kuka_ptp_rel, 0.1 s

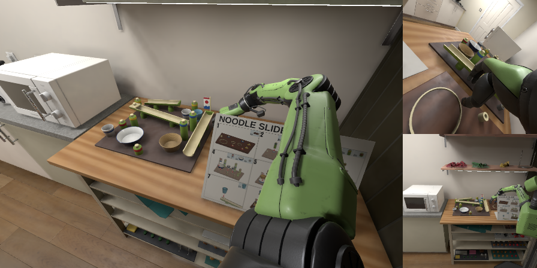R joints -43 104 54 60 74, 435 -600 75, 16 4 -99, 77 62 15, 48, tips 14 15 124, 24 78 125, 6 78 125, -10 41 66. Torso joints 616. Base. Head -49 39. Camera 106 -65 552, 51 -58 -63, -75 -66 0

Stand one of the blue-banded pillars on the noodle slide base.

PTP_REL {A1 0.91, A2 0.77, A3 -0.74, A4 0.36, A5 3.21}
GRIP(48.1)
